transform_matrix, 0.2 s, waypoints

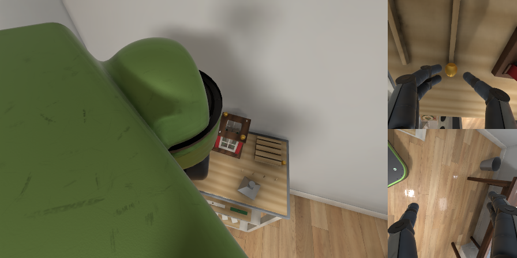R 339 -317 110, 40 -15 -90, 85 -31 43, 126, tips 0 -75 146, 12 74 147, -12 74 147. L 292 600 60, -8 -11 -99, 78 -62 1, 40, tips 0 29 145, 12 -28 147, -12 -28 147. Base. Head 68 55. Camera 59 68 998, 22 54 -82, 93 -38 0
right matrix: 0.344 0.849 0.400 0.339 0.939 -0.312 -0.146 -0.317 0.001 0.426 -0.905 0.110; gripper: 0.126; thumb: 0.000 -0.075 0.146; index: 0.012 0.074 0.147; middle: -0.012 0.074 0.147
left matrix: 0.618 0.782 -0.085 0.292 0.773 -0.623 -0.115 0.600 -0.143 0.005 -0.990 0.060; gripper: 0.040; thumb: 0.000 0.029 0.145; index: 0.012 -0.028 0.147; middle: -0.012 -0.028 0.147
base: 0.000 0.000 0.000
head: 1.181 0.952

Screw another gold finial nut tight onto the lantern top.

right matrix: 0.344 0.849 0.400 0.339 0.939 -0.312 -0.146 -0.316 0.001 0.426 -0.905 0.111
left matrix: 0.618 0.782 -0.084 0.293 0.773 -0.624 -0.114 0.600 -0.142 0.006 -0.990 0.048
